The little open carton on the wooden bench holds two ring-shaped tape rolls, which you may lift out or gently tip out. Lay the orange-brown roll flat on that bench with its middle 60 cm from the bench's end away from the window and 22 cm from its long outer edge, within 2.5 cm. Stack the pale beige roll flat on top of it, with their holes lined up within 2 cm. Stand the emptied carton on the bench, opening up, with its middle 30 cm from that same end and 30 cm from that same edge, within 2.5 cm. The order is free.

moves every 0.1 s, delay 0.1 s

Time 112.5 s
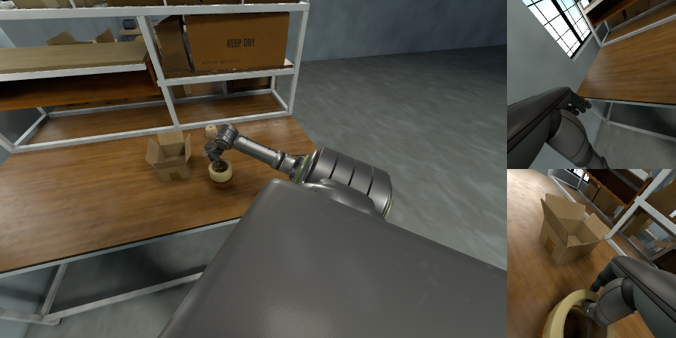C545 R453664418500600500437500577003t519541648i519571648m508553575r488551567l474549561e549627368 L320622260500600500586500449114t518513647i525376648m505376649r485375645l467377622e381625198

R501510499
hold
hold
hold
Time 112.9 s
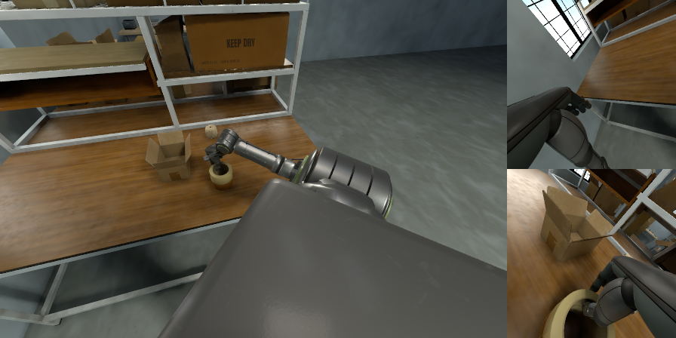C545 R453668418500600500437499577003t519541648i519571648m508553575r488551567l474549561e549630366 L320622260500600500586500449114t518513647i525376648m505376649r485375645l467377622e380625198

Rt501512496i502491497
Rt500504499i500497499
Rt500499500i499500500
Ri499500500
Rt500499500i500501500
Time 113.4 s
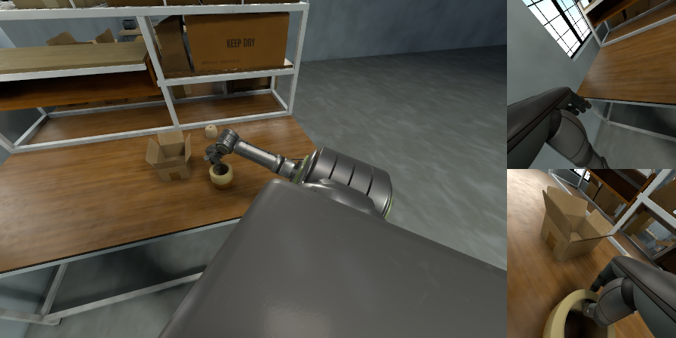C545 R453668418500600500437499577004t518540648i519572649m508553575r488551567l474549561e549630366 L320622260500600500586500449114t518513647i525376648m505376649r485375645l467377622e380625198

hold
Rt500497500i500503500
Rt500493500i500507500m500500502r500498503l500498502
Rm500500505r501497504l500499504
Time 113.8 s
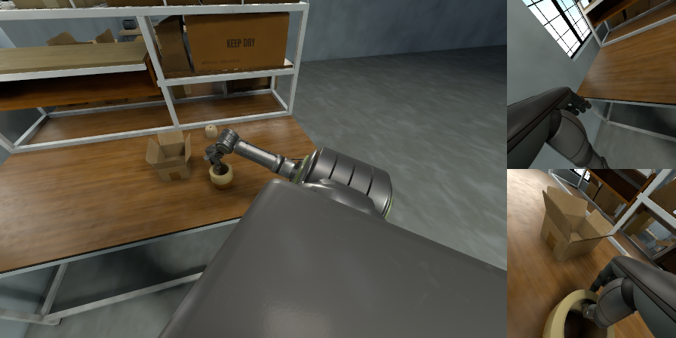C545 R453668418500600500437500577008t518538648i519574649m508553575r488551567l474549561e549630366 L320622260500600500586500449114t518513647i525376648m505376649r485375645l467377622e380625198

Rm500499505r500498507l501497505
Rm499498509r500499505l501499506
R500495498t500496500i500503500m499499508
R500490498i499502500r500500502l500501503
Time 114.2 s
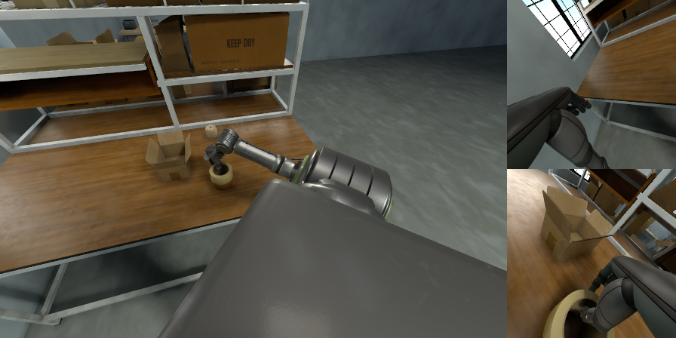C545 R453668418500600500437500577016t518532648i519580649m508551583r488548574l474547567e549630366 L320622260500600500586500449114t518513647i525376648m505376649r485375645l467377622e380625198

R499480499r500500502l501500502
R496472499m500501502r500500502
R485466497502503501500r500500503l501500501
R473463496504506502500l500500501
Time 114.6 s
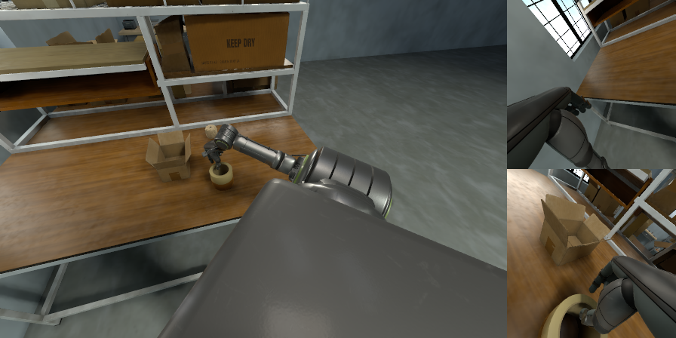C545 R452662418500600500437499577020t518529648i518583649m507552587r488548576l475547570e548628368 L320622260500600500586500449114t518513647i525376648m505376649r485375645l467377622e380625198

R461462493506508504500
R455462493507509504500
R451464492507510504500
R449468492507511504500
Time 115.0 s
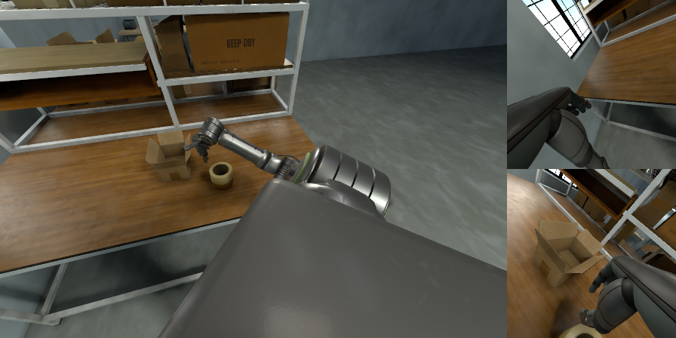C545 R438649417496600508445491583021t518529648i518583649m507552588r488548578l474547571e535629369 L320622260500600500586500449114t518513647i525376648m505376649r485375645l467377622e380625198

R446474492508512504500
R444480492509512504500
R445485491509512504500
R448489491508511504500
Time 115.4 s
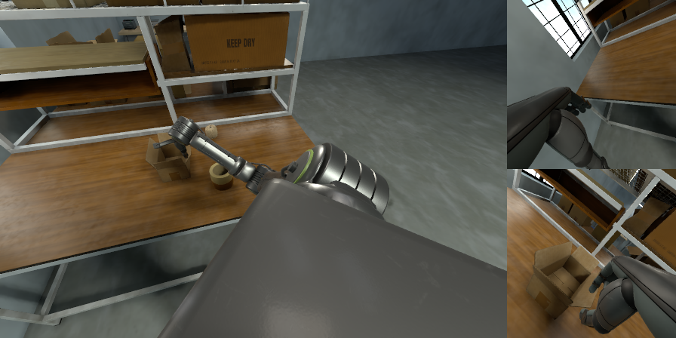C545 R419640415492598517458481589021t518529648i518583649m507552588r488548578l474547571e510634362 L320622261500600500586500449114t518513647i525376648m505376649r485375645l467377622e381625198

R455493493506508503500
R463496495
R474498497
R483499497
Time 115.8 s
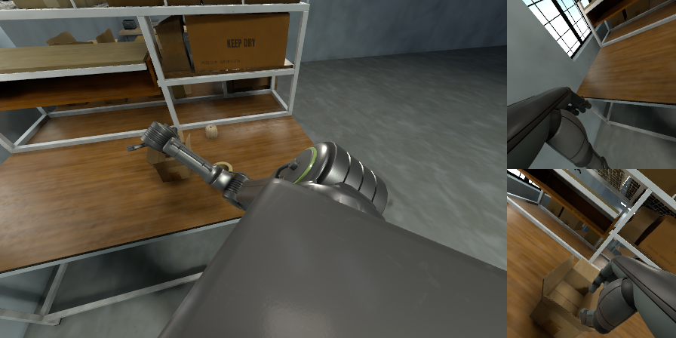C545 R403638413491597524466475591021t518529648i518583649m507552588r488548578l474547571e490635353 L320622260500600500586500449114t518513647i525376648m505376649r485375645l467377622e381625198

hold
R498499499
hold
hold
hold
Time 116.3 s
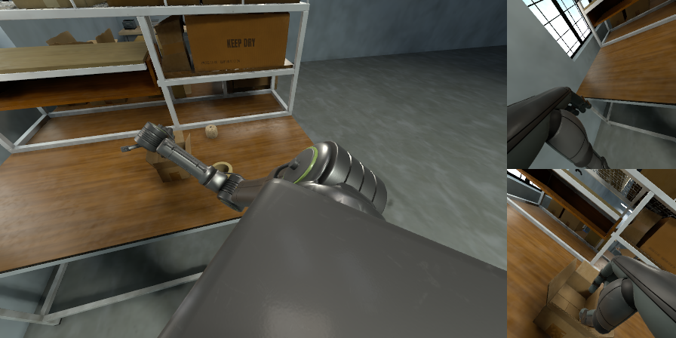C545 R400638413491597524466474591021t518529648i518583649m507552588r488548578l474547571e485634351 L320622260500600500586500449114t518513647i525376648m505376649r485375645l467377622e381625198

hold
R501499500
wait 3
Rt500499500i500502501m500500501
Rt499490502i501510502m500498511r500500504l501499501
Rt499476502i502524502m498513538r499502531l502496516
Rt500467500i502532499m497549555r496532560l499510545
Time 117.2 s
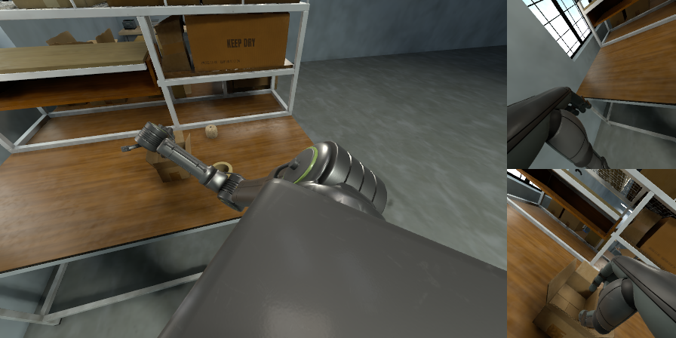C545 R400638413491597524466474591029t518523649i518590651m507550596r488547582l475546572e485634351 L320622260500600500586500449114t518513647i525376648m505376649r485375645l467377622e381625198

Rt501473498i504529497m496564545r495561559l492547555
Rt501481497i506517498m500550520r498572531l489572534
Rm501525503l494559507
Rm501514500r502521498l499530494
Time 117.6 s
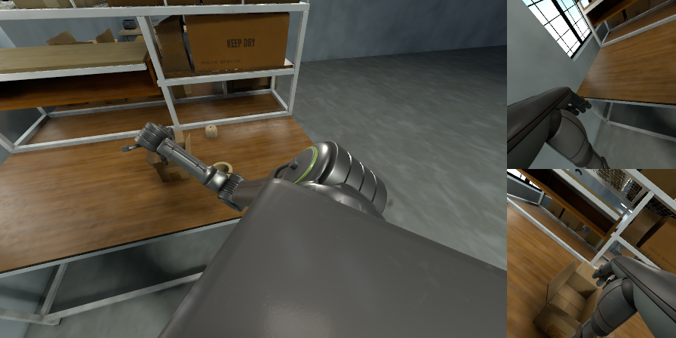C545 R400638413491597524466474591112t518489648i524624648m504614649r484614647l466602630e485634351 L320622260500600500586500449114t518513647i525376648m505376649r485375645l467377622e381625198

Rl501510496
Rl500506497
hold
R500501499t500507501i500496500m500497499r500497500l500496502
